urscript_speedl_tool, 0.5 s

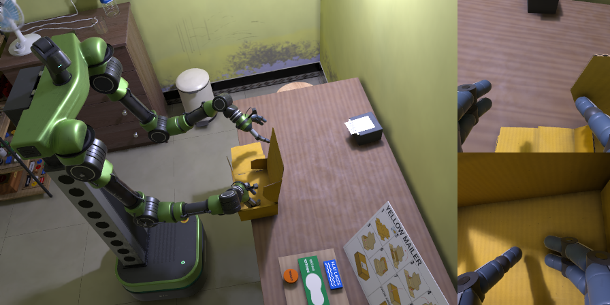R -138 1552 1009, 42 86 27, 19 21 -96, 25, tips 0 -22 146, 12 21 147, -12 20 145. L -70 1431 1282, 70 71 8, 12 0 -99, 99, tips 0 59 145, 12 -57 147, -12 -57 146. Base. Camera 2339, -12 77 63, 99 16 0

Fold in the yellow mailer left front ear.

speedl(in_tool([0.000, 0.000, 0.000, 0.00, 0.00, 0.00]), a=5) # right
rq_move(167) # right
set_thumb([0.000, 0.000, 0.000]) # right
set_index([0.000, 0.000, 0.000]) # right
set_middle([0.000, 0.000, 0.000]) # right
speedl(in_tool([-0.063, 0.007, -0.067, -0.01, -0.02, 0.00]), a=5) # left
rq_move(55) # left
set_thumb([0.000, 0.000, 0.000]) # left
set_index([0.000, 0.000, 0.000]) # left
set_middle([0.000, 0.000, 0.000]) # left
set_base([0.000, 0.000, 0.000])
